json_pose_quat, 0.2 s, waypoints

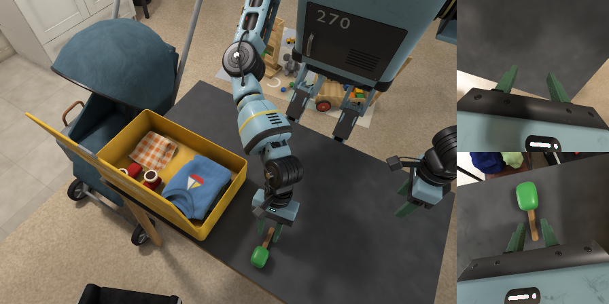R 609 49 35, 41 13 -90, 11 -99 -10, 32. L 405 303 151, 9 0 -100, -99 -9 -9, 60. Base. Camera 888 90 806, -48 -30 -82, -52 85 0
{"right": {"position": [0.609, 0.049, 0.035], "rotation": [0.058, -0.975, -0.042, -0.211], "gripper": 0.032}, "left": {"position": [0.405, 0.303, 0.151], "rotation": [0.031, -0.737, 0.674, -0.034], "gripper": 0.060}, "base": [0.000, 0.000, 0.000]}

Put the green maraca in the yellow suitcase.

{"right": {"position": [0.616, 0.050, 0.022], "rotation": [0.059, -0.975, -0.042, -0.212]}, "left": {"position": [0.405, 0.303, 0.152], "rotation": [0.030, -0.736, 0.676, -0.036]}, "base": [0.000, 0.001, 0.000]}
